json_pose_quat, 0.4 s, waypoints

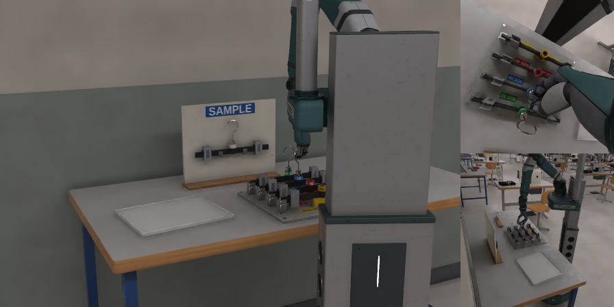R 408 129 155, 60 4 -80, -80 -6 -60, 2, tips 15 35 124, 21 51 125, 4 53 125. Base. Camera -1447 354 593, 97 1 -23, 0 -100 -1
{"arm": {"position": [0.408, 0.129, 0.155], "rotation": [0.232, -0.695, 0.645, -0.216], "gripper": 0.002, "thumb": [0.015, 0.035, 0.124], "index": [0.021, 0.051, 0.125], "middle": [0.004, 0.053, 0.125]}, "base": [0.000, 0.000, 0.000]}

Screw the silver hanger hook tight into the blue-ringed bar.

{"arm": {"position": [0.404, 0.123, 0.155], "rotation": [0.117, -0.355, 0.880, -0.294], "gripper": 0.000, "thumb": [0.018, 0.056, 0.117], "index": [0.020, 0.037, 0.120], "middle": [0.005, 0.049, 0.122]}, "base": [0.000, 0.000, 0.001]}
